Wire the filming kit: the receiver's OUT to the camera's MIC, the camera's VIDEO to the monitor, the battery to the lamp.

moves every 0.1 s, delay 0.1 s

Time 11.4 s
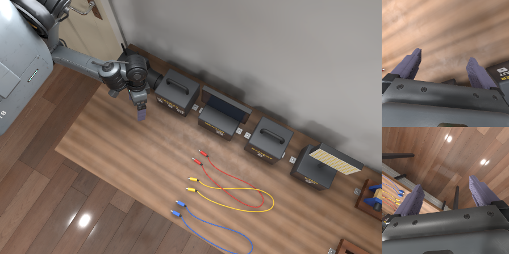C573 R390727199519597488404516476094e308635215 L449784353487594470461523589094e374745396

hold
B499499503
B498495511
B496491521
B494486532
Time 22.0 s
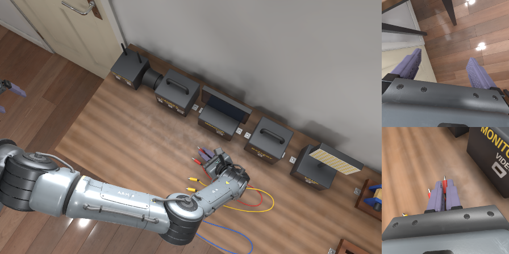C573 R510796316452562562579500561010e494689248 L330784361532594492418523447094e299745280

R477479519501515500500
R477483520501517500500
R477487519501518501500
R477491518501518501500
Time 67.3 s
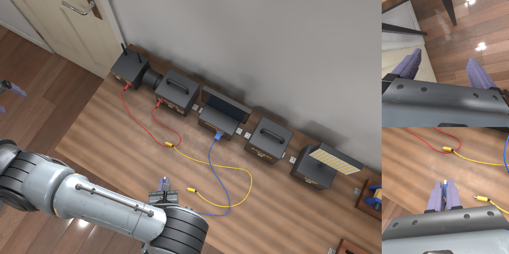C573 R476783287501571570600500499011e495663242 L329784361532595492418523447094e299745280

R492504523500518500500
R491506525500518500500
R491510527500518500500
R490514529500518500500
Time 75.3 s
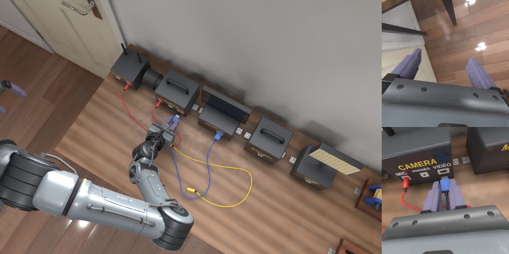C573 R484793345542555572586500449020e487705247 L329784361532594492418523447094e299745280

R502501504
R502501505
R502500504
R502499504
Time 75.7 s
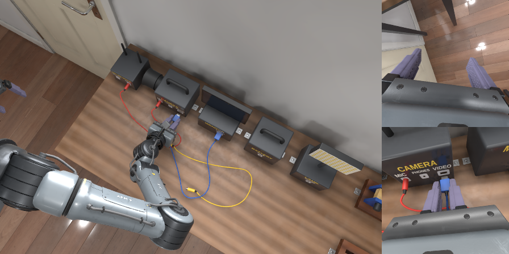C573 R485794347542555572586500449020e487706248 L329784361532594492418523447094e299745280

R502499504
R502500503
R501500502
R501500502
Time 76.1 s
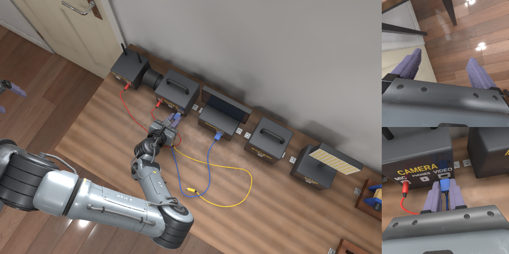C573 R486794348542555572586500449020e487706248 L329784361532594492418523447094e299745280

R501500503
R502500503
R503500504
R503500505
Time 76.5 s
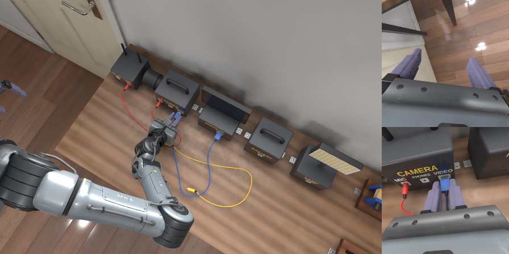C573 R486794349542556572586500449020e487706248 L329784360532594492418523447094e299745280

R504500506
hold
hold
R504499506
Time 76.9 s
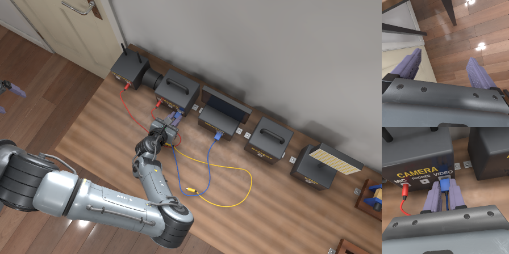C573 R487794349542556572586500449020e487706249 L329784360532594492418523447094e299745280

R505499507
R506499509
R506499510
R507499511
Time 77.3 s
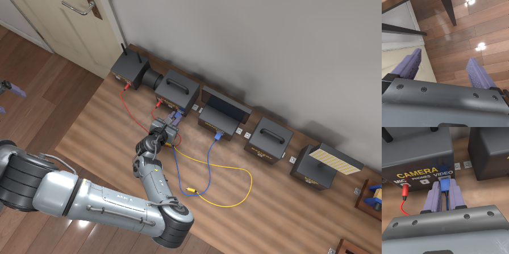C573 R487794350542556571586500449020e488706249 L329784360532594492418523447094e299745280

R508498512
R507498511
R507498512
hold
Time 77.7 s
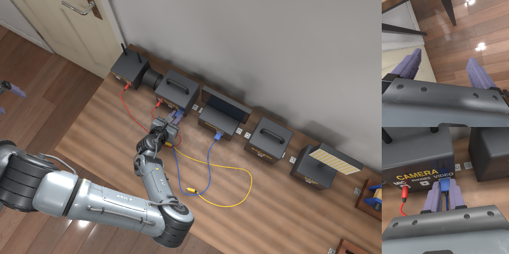C573 R487794350542557571586500450020e488706249 L329784360532594492418523447094e299745280

R507498511
R506498509
R505499507
R503499504
R502499502
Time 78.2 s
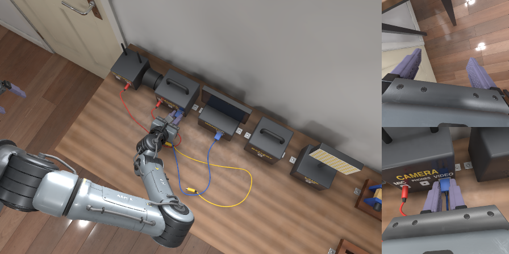C573 R487794350542557571586500450020e488706249 L329784360532594492418523447094e299745280

hold
hold
R500500500
R499500498
